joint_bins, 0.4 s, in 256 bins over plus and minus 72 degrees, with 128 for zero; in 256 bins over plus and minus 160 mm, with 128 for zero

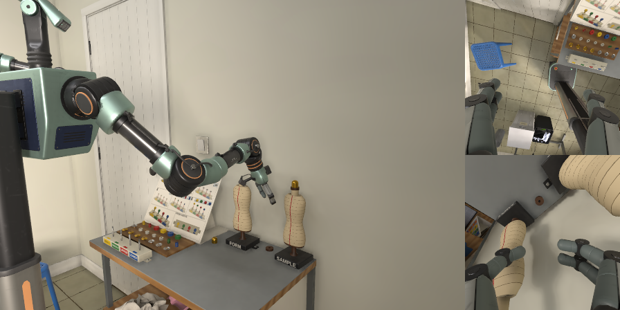R joints 18 40 83 27 -80 -46, 571 -539 221, 36 -22 -91, 73 67 13, 46, tips 0 -34 136, 12 29 130, -12 29 131. L joints 13 120 139 -60 77 -48, 314 326 488, 0 0 -100, 0 -100 0, 126, tips 0 75 145, 12 -74 147, -12 -74 147. Torso joints 865. Base. Camera -498 -995 591, 85 50 -16, 50 -87 -2

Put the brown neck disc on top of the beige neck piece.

122 112 109 102 160 140 90 128 129 125 128 128 127 128 128 127 128 128 128 128 128 128 255 128 128 128 128 128 128 128 128 128 128 128 128 128
